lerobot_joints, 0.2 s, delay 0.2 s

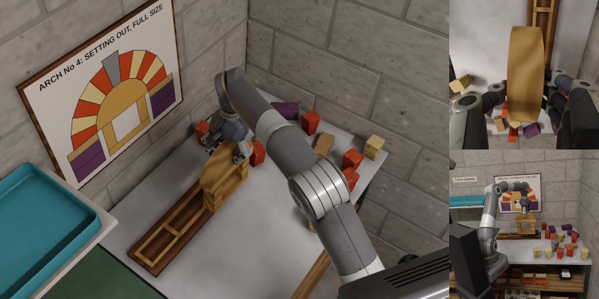R joints -28 34 -29 72 -9 91 -55, 683 125 300, 2 4 -100, 88 47 4, 44, tips 0 -34 175, 30 33 178, 0 33 178, -30 33 178. Torso joints 735. Base. Camera -118 476 1376, 59 -25 -77, -40 -92 -1
{"j1.pos": -28.4, "j2.pos": 33.7, "j3.pos": -28.8, "j4.pos": 72.3, "j5.pos": -8.8, "j6.pos": 91.3, "j7.pos": -55.4, "grip.pos": 29, "thumb_x.pos": 0.0, "thumb_y.pos": -34.5, "thumb_z.pos": 175.3, "index_x.pos": 30.3, "index_y.pos": 33.0, "index_z.pos": 177.8, "middle_x.pos": 0.0, "middle_y.pos": 33.2, "middle_z.pos": 177.8, "ring_x.pos": -30.3, "ring_y.pos": 33.4, "ring_z.pos": 177.7, "t1.pos": 734.5, "forward.pos": 0.0, "left.pos": 0.0, "turn_left.pos": 0.0}

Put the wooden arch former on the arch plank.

{"j1.pos": -34.0, "j2.pos": 35.5, "j3.pos": -26.5, "j4.pos": 68.4, "j5.pos": -7.9, "j6.pos": 90.7, "j7.pos": -47.1, "grip.pos": 19, "thumb_x.pos": 0.0, "thumb_y.pos": -14.2, "thumb_z.pos": 168.8, "index_x.pos": 30.3, "index_y.pos": 21.1, "index_z.pos": 174.8, "middle_x.pos": 0.0, "middle_y.pos": 21.4, "middle_z.pos": 174.8, "ring_x.pos": -30.3, "ring_y.pos": 21.6, "ring_z.pos": 174.7, "t1.pos": 734.7, "forward.pos": 0.0, "left.pos": 0.0, "turn_left.pos": 0.0}
